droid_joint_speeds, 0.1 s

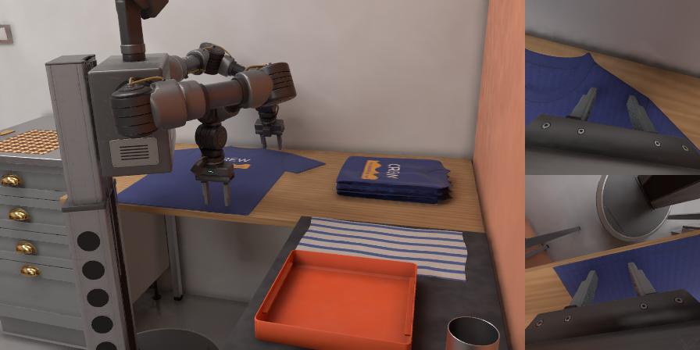R joints 95 -20 -111 126 -68 -13 169, 247 39 30, 2 5 -100, -91 42 0, 55. L joints 100 63 -123 92 -67 -16 4, 499 590 32, 14 31 -94, 91 -42 0, 55. Torso joints 699. Base. Camera 221 -1460 628, 11 94 -33, 99 -12 -4

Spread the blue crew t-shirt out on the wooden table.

[-0.15, 0.01, -0.15, -0.14, 0.04, -0.12, -0.16, 0.50, -0.14, -0.07, -0.02, -0.10, 0.15, -0.01, -0.02, 0.50, 0.027, 0.000, 0.000, 0.00]
